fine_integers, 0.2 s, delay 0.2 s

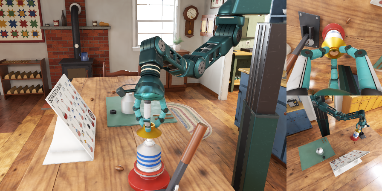R 390 546 213, 0 -3 -100, 1 -100 3, 31, tips 0 -24 152, 21 12 152, -21 12 152. Base. Camera 299 1207 525, 16 -94 -31, -99 -17 0
38957,54605,21304,31160,179,-12,3125,0,-2352,15194,2087,1205,15226,-2092,1208,15205,0,0,0

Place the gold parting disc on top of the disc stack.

38993,54584,17155,31098,169,-38,1667,0,-1272,14729,686,204,14426,-801,313,14588,2,0,4
